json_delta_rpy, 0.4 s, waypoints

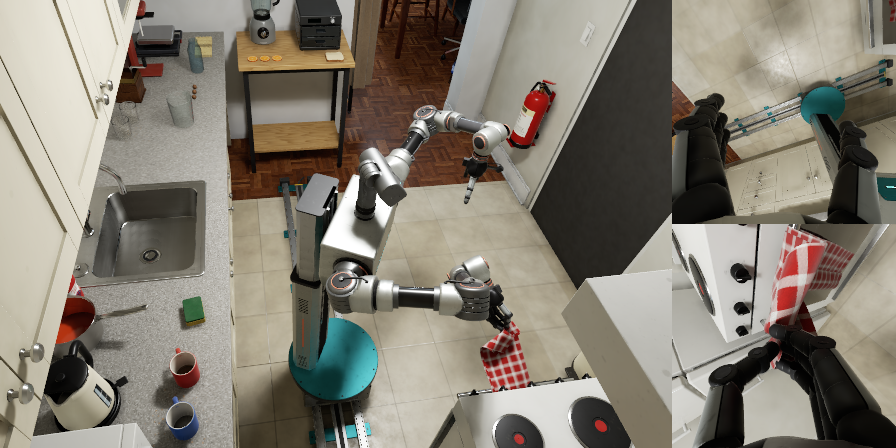R 612 -14 914, 64 -39 -66, -56 35 -75, 0, tips 0 -15 143, 23 -7 144, 0 3 148, -23 -5 144. L 376 410 1138, 0 0 -100, 0 -100 0, 126, tips 0 76 145, 23 -74 147, 0 -74 147, -23 -74 147. Base. Camera 244 -1104 2403, -17 66 -73, 95 31 6

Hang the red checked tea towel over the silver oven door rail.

{"right": {"position": {"x": -19.7, "y": 38.7, "z": -136.2}, "rotation": {"roll": 1.8, "pitch": 2.6, "yaw": 10.5}, "thumb": {"thumb_x": 0.0, "thumb_y": 8.7, "thumb_z": -3.7}, "index": {"index_x": 0.0, "index_y": -0.5, "index_z": -0.2}, "middle": {"middle_x": 0.0, "middle_y": -10.6, "middle_z": -4.8}, "ring": {"ring_x": 0.0, "ring_y": -1.8, "ring_z": -0.5}}, "left": {"position": {"x": 0.0, "y": 0.0, "z": 0.2}}, "base": {"forward": -0.1, "left": 0.0, "turn_left": 0.0}}
